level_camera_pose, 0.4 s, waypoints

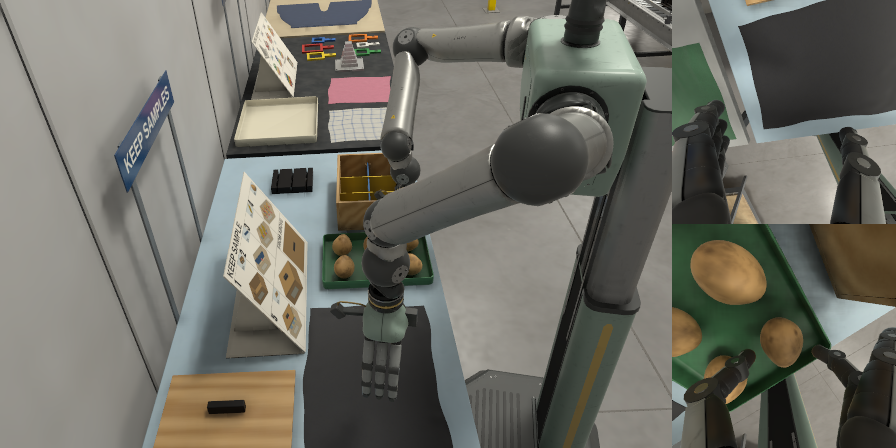R 150 989 1244, 6 99 12, 47 -14 87, 66, tips 0 -43 145, 23 102 130, 0 41 146, -23 102 129. L 48 822 670, 0 100 0, 23 0 97, 126, tips 0 76 145, 23 -74 147, 0 -74 147, -23 -74 147. Base. Camera 1052, -3 60 80, 100 5 0
R537747561506599512547486587066t500500500i500500500m500500500r500500500 L512706418500600500523500597126t500500500i500500500m500500500r500500500 B500500500

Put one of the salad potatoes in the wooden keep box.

R537752561506599512547486587061t500504500i500501499m500497500
